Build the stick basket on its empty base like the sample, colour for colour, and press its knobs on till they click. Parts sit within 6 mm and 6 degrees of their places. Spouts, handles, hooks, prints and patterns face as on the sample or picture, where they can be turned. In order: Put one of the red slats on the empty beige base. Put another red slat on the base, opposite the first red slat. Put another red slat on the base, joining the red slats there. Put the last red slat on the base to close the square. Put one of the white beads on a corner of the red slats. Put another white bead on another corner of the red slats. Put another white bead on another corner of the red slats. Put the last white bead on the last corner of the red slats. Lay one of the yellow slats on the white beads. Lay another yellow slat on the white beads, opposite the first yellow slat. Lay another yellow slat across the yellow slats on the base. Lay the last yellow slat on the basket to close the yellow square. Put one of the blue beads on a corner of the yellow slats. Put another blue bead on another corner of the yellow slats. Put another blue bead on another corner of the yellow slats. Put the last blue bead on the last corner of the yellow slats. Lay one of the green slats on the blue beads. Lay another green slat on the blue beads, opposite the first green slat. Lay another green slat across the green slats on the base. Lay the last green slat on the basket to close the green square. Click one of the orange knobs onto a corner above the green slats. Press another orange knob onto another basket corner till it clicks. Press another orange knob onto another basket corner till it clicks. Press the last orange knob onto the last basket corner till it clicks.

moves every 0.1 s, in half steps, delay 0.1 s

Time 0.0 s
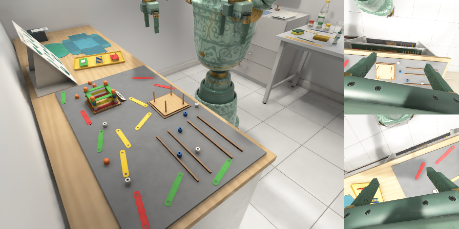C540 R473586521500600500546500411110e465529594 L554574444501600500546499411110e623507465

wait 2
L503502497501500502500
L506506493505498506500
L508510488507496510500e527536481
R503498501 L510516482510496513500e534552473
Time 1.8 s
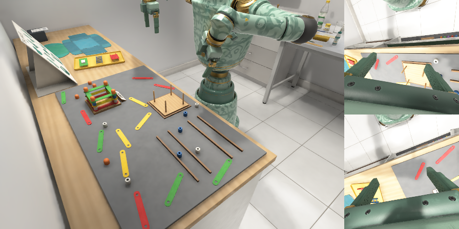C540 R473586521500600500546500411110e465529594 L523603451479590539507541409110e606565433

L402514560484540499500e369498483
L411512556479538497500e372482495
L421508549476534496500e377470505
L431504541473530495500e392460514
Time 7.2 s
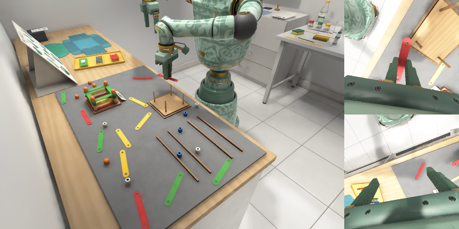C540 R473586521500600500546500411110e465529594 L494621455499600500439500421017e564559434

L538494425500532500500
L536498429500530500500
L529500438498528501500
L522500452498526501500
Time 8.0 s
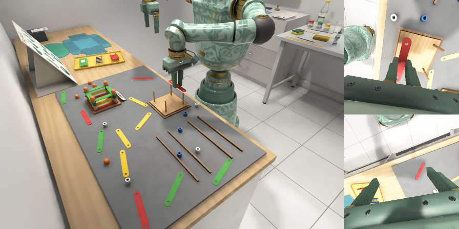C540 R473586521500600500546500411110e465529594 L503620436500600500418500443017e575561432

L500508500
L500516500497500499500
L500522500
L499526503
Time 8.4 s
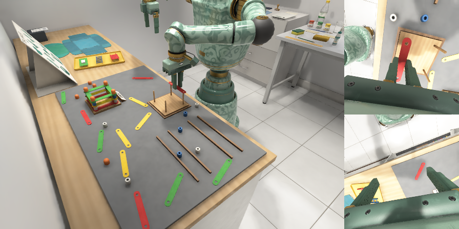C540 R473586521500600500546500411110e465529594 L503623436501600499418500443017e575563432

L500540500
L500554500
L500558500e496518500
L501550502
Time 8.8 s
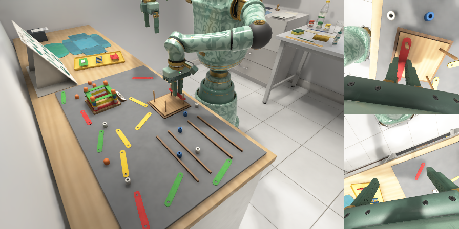C540 R473586521500600500546500411110e465529594 L503634436501600499418501443017e574567432

L502530499
L502510499500500500513
hold
L501500502
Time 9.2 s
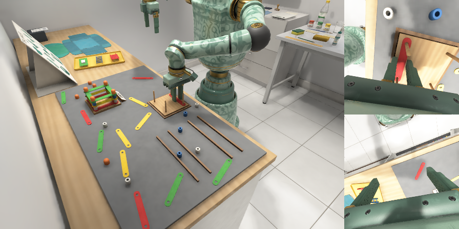C540 R473585521500600500546500411110e465529594 L503638436501600499418500443030e573568432

hold
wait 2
R508500512500504500460 L501474502
R516500526500508500460 L502446499
R525502539500510500460 L507422492
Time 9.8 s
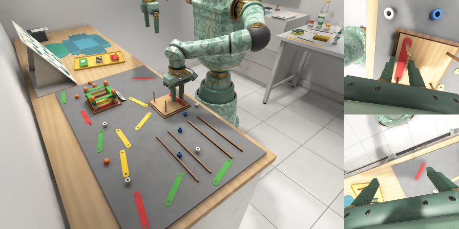C540 R474586523500600500545500410084e465529596 L503635436501600499418500443030e574566432

R529506544500510500462 L513414481500502500503
R528512547500510500500 L525430453
R527516545500512500500 L537454428500502500500
R528522542500512500500 L547474415500504500500
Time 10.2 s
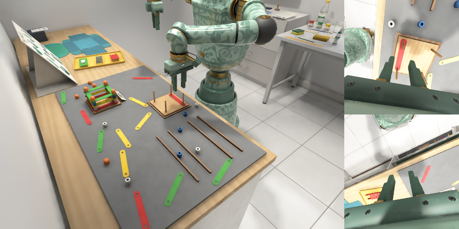C540 R480588532500600500538500407032e462530604 L507619429501600499418500443033e580561431

R526526539500512500500 L548484412
R523532536502510499500 L548490412500502500500
R519538533502512499500 L547494410500502500500
R517544527500512500500 L549498410
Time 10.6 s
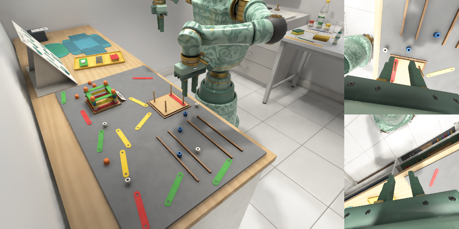C540 R485594540500600500530500404032e460533609 L517616410501600500416500445033e586561430

R515548524499510498500 L549500410500502500500
R513550518499510498500 L547498410498502501500
R509552516500512500500 L548500412498502501500e496496500
R507552510500512500500 L546500413498502501500
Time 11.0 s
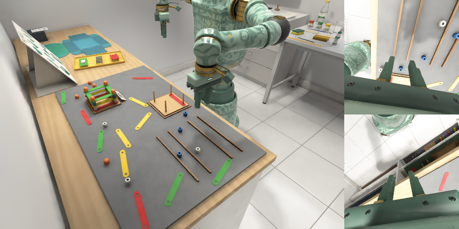C540 R487605545500600499521499402032e458540610 L527616391500600501416501446033e587562430

R505548506500510500500 L543500417498502501500
R502540504500510500500 L535500431498502501500
R501532502500510500500 L527500448498502501500
R501518502 L514498472
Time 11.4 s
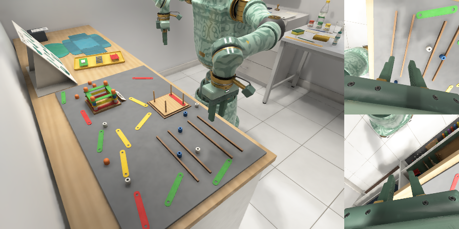C540 R488614546500600500513500401032e457545610 L535616375500600501415500448033e581562431

L504500489
hold
hold
hold
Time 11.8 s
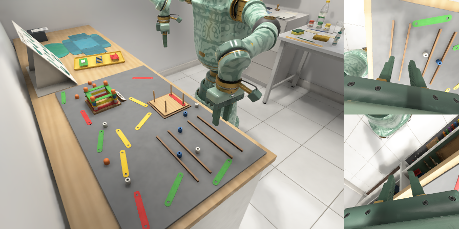C540 R488616546500600500512500401032e456546610 L537616373500600500415500448033e580562431

L501498502
hold
B502503499
B505506497
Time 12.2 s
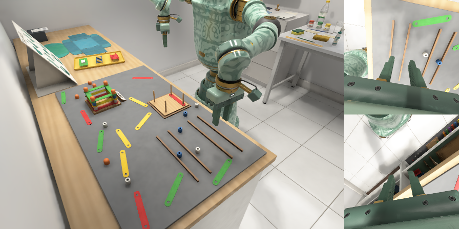C540 R488616546500600499512499401032e456546609 L536616373500600500415500448033e580562430

B509509496
B511511495
B514514494
B516517492
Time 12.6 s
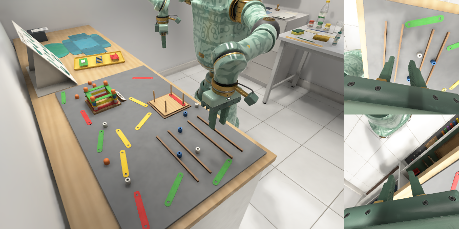C540 R486616541500600500510500401032e455546605 L532616367500600500414500449033e576562424

B518520491
B520522490
B522523489
B523525489
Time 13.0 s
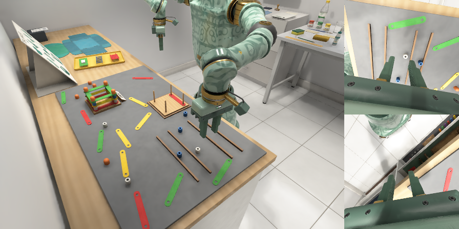C540 R482616531500600500508500400032e453546597 L522616356500600500412500452033e568562413

B524526488
B525527488
B526528487
B527528487
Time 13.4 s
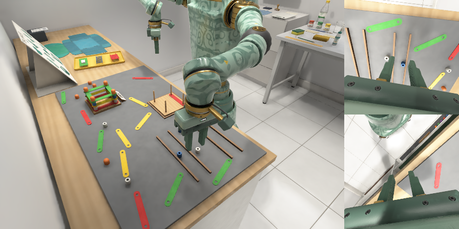C540 R476616520500600500504500400032e449546586 L510616344500600500411500455033e558562398

B527528487
B526528488
B525527488
B524526488
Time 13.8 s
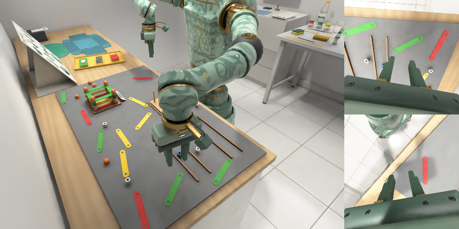C540 R469616508500600500500500400032e445546575 L497616331500600500409500458033e547562383

B523525488
B522523489
B520521491
B518519492
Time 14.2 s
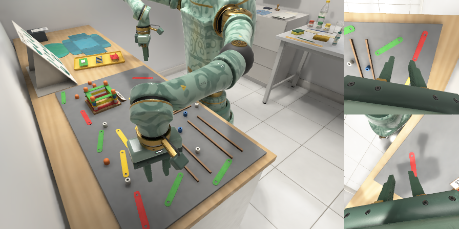C540 R463616499500600500497500400032e442546567 L486616320500600500408500461033e537562371

B516517492
B513515493
B510512495
B508509496
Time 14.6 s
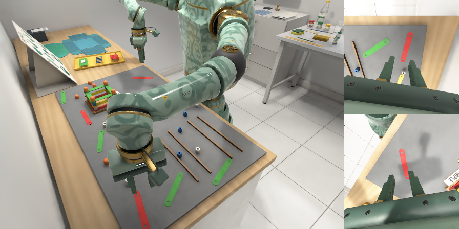C540 R460616493500600500495500400032e440546561 L478616314500600500407500463033e531562364

B506505498
B503503499
hold
hold
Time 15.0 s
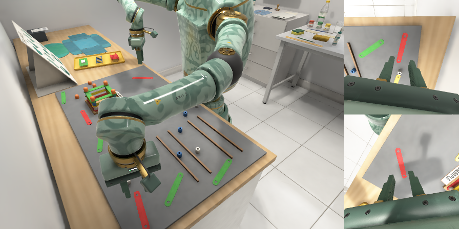C540 R459616491500600500495500400032e439546559 L476616312500600500407500464033e529562362

hold
hold
R499534503 L500536500
R499570503 L500572500
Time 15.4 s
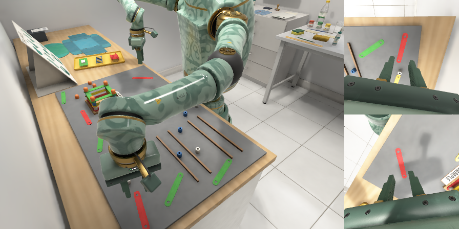C540 R459618491500600500495500400032e438547559 L477619312500600500407500464033e529563362

R501586502 L499588498
R501582502 L499584498
R501568502 L501568502
R501548502 L503550501
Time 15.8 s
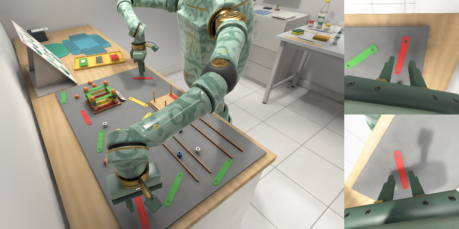C540 R459635491500600500495500400032e437557557 L477636312500600500407500464033e527571363

R501528502 L500528500
R501514502 L498512501
R500504500 L500502500
hold
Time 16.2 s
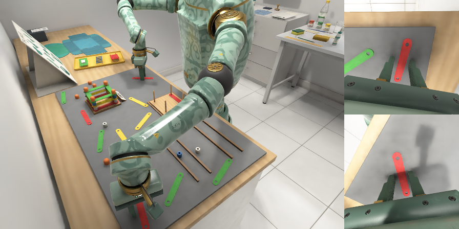C540 R459639492500600500495500400032e437559557 L477640312500600500407500464033e525573364

hold
R500502500500500500478 L500502500500500500477
hold
hold
hold
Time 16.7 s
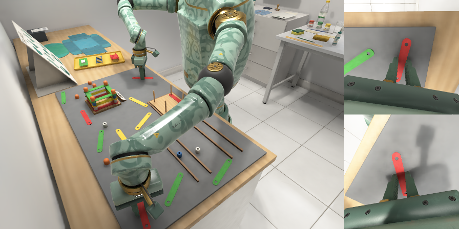C540 R459639492500600500495500400017e437559556 L477640312500600500407500464017e525573364

R500502500500500500492
L500502500500500500493
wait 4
R500494500 L499476503
R499484498500502500500 L498446510
R501472497500514500500 L495420527500498500500
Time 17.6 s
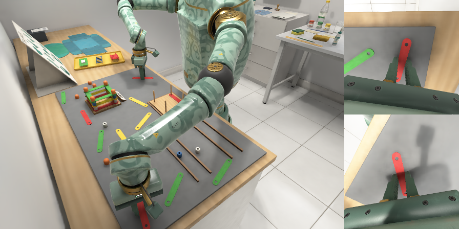C540 R458638491500600500494500400017e437559557 L476637312500600500407500464017e528570363

R502466499500528500500 L488412545500496500500e538458487
R501464497500538500500 L482422566500492500500
R498466496500542500500 L477438581502492499500
R499466494500542500500 L474454593502492499500
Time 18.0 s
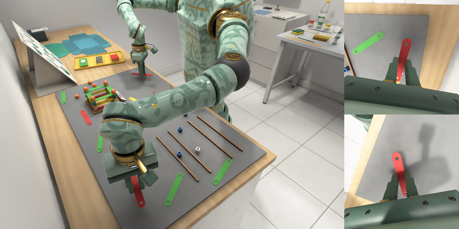C540 R458631491500600500473500404017e437556557 L473621323500600499408499460017e536563360

R499466494500542500500 L473468600502492499500
R498466492501542502500 L475480604502490499500
R497468488501544502500 L476488606504490498500
R498470486500544500500 L478494607504492498500
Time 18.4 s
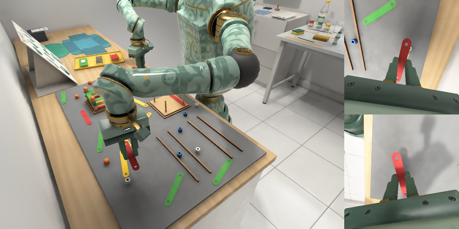C540 R458624489499600500445500417017e437554557 L467615344500600499411499454017e538561360

R497470484500542500500 L481498608502492499500
R497472479500542500500 L484500609502492499500e484488503
R495476476500542500500 L486500610502492499500
R495480474500542500500 L488500609502490499500
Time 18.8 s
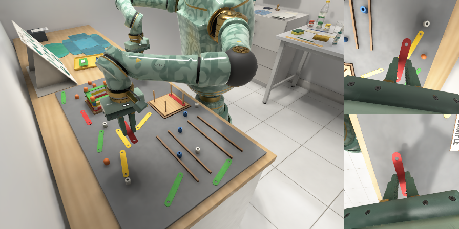C540 R457618485500600501421500438017e437553553 L464614366500600499414500449017e535560361

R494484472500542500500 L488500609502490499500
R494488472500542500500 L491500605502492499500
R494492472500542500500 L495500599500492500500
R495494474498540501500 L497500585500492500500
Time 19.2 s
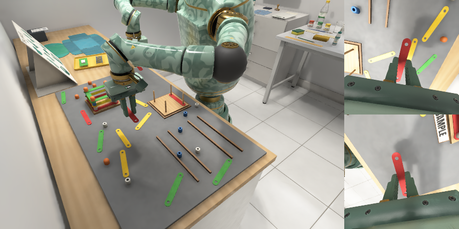C540 R456615479501600501406501466017e437553548 L461614388500600500418500443017e528558363

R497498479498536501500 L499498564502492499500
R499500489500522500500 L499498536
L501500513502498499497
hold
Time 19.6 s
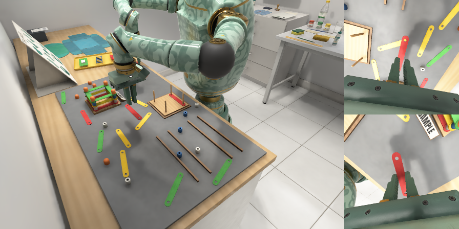C540 R455615476501600501401501486017e437554546 L461614399500600500420500440007e524557364

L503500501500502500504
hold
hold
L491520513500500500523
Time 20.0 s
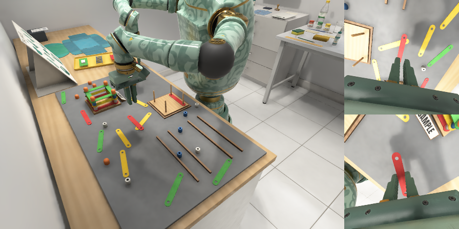C540 R455615476501600501401501486017e437554546 L461614400500600500420500440009e524557364

L484540523
L485554520
L493552510
L499534503
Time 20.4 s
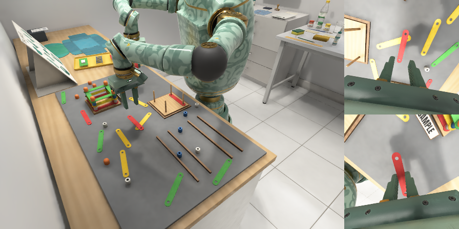C540 R455615476501600501401501486017e437554546 L458623403501600500420501440032e519562366

L501512502501498502500
hold
hold
L503514497
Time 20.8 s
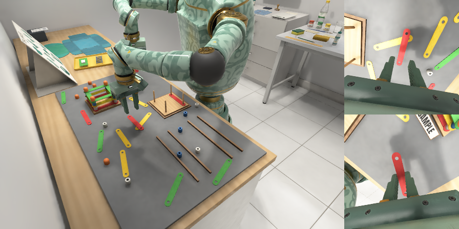C540 R455615476501600501401501486017e437554546 L458626403500600500420500440032e519563366

L506532493
L507540492497498499500
L504540494
L502542499
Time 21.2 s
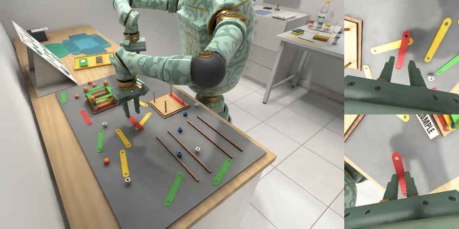C540 R455615476501600501401501486017e437554546 L459633402501600499421500439032e520567365

L502540499
L502528499
L500514500
hold
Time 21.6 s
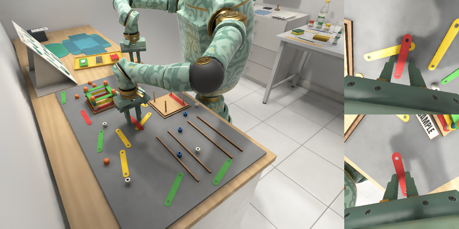C540 R455615476501600501401501486017e437554546 L459640402501600499421500439032e520570366

L501500502
L501500502500500500478
hold
hold
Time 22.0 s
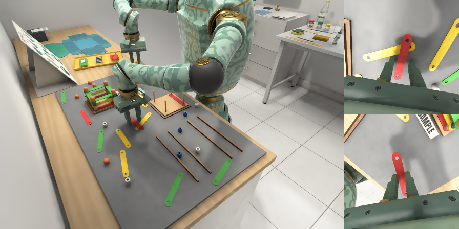C540 R455615476501600501401501486017e437554546 L459640402501600499421500439017e520570366

hold
hold
L500500500500500500493
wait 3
L503470501
L503438501
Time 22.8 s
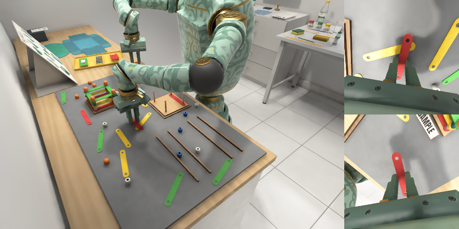C540 R455615476501600501401501486017e437554546 L459638402501600499421500439017e520569366

L503410501
L503400501
L502408499
L501428502
